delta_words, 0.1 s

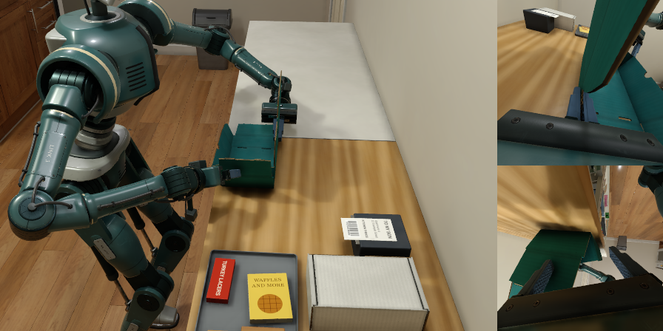R -78 744 1101, 40 46 79, -90 36 25, 103. L 91 763 1350, -8 37 -93, -100 0 9, 2. Base. Camera 1673, 0 54 84, 100 0 0

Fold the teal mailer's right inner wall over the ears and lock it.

R away 4 cw 1 tipright 1 L right 0 tipaway 0 close 2 B500500500
